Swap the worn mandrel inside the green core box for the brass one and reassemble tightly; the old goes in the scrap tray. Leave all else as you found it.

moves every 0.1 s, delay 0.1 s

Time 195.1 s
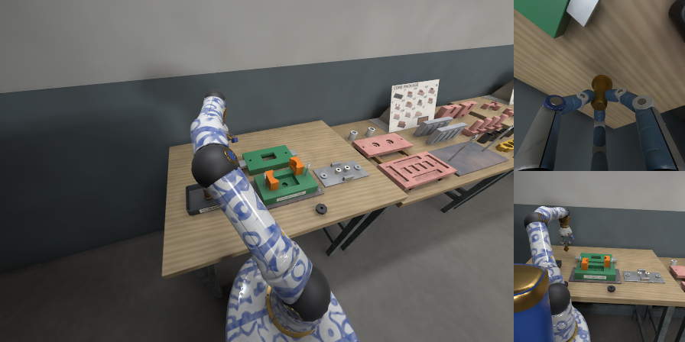C546 R459620409486596525411499454019t500483646i516509646m485509647e479562314 E482546

R551484472498503498500e516472474
R551483472498504498500e520473475
R551483472498504498500e522475476
R551483472498504498500e524478477
R551483473498503499500e527480477
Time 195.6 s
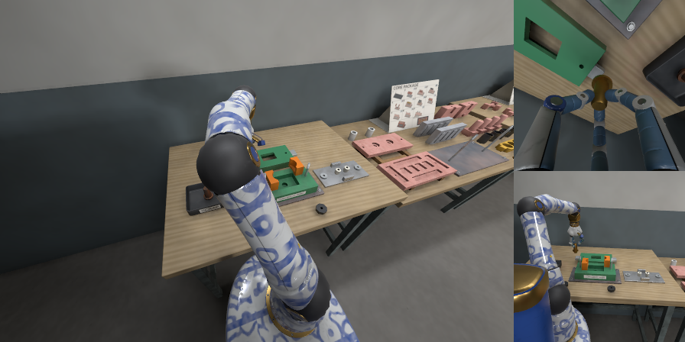C546 R487612393489596524408499460019t500483646i516509646m485509647e489545298 E482546

R551483473498503499500e529481477
R551483472498504498500e532482477
R551486472499504498500e536484476
R552491472499504498500e541486476
R548505474498504499500e539490480
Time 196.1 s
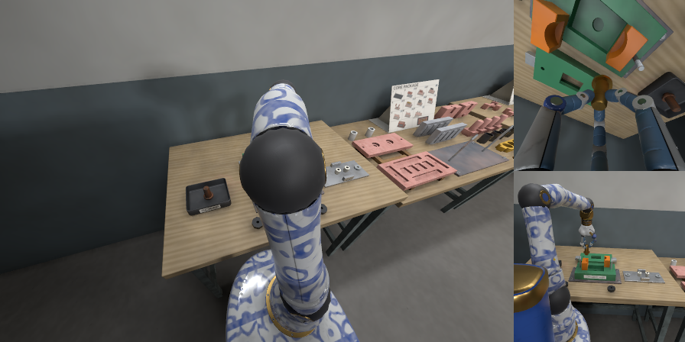C546 R515605377491597523406500467019t500483646i515509646m485509647e507534284 E482546

R542521477498503499500e523495487
R528532484e513498496
R516535491e513499502
R508529496500501499500
R503520499
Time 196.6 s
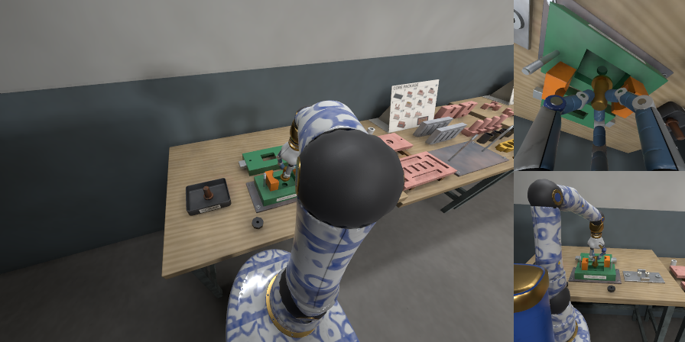C546 R531618368492597521405499470019t500483646i515509646m485509647e522531279 E482546

R500510500
hold
hold
hold
hold
hold
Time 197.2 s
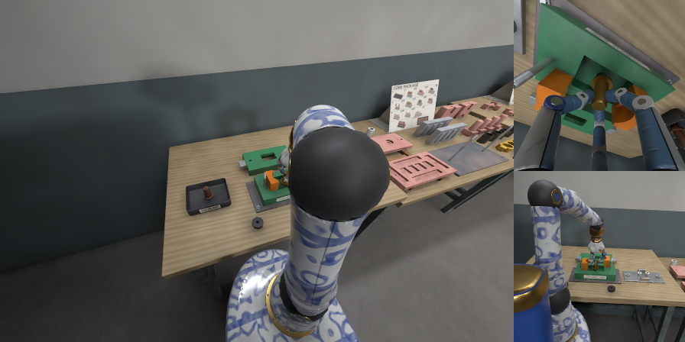C546 R531624368493597522404500471019t500483646i515509646m485509647e520532281 E482546

hold
R501500501
R502502501501500500500
R502504501502500501500
R501504500
R500504500i483490490m519487488
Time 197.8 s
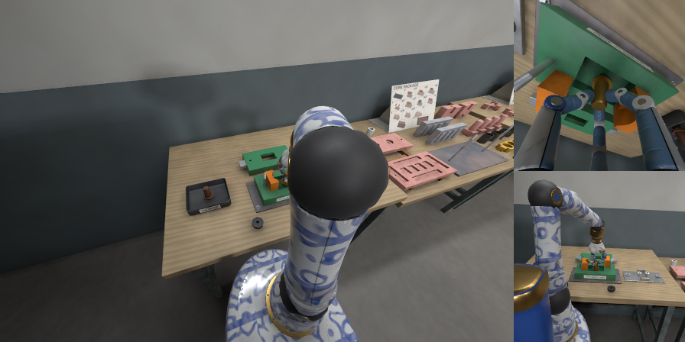C546 R532625368492597523404500470019t500483646i515509646m485509647e520532281 E482546

R500505500
R500505500
R500504500
R500504500
R500505500
